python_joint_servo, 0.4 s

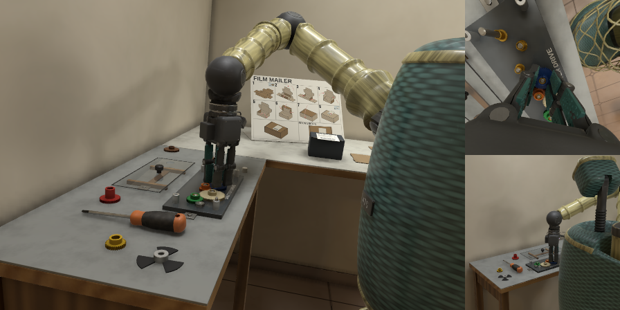R joints 133 50 53 138 -73 -71 34, 489 -172 41, 0 -1 -100, -66 75 0, 24. Torso joints 449. Base. Camera 405 589 293, 7 -97 -25, -99 -9 9
arm.servo_j([2.323, 0.879, 0.926, 2.406, -1.268, -1.236, 0.600])
arm.gripper.move(0.024)
torso.move(0.449)
base.move(0.000, 0.000, 0.000)

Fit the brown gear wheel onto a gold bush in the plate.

arm.servo_j([2.387, 0.925, 0.957, 2.365, -1.182, -1.317, 0.527])
arm.gripper.move(0.038)
torso.move(0.450)
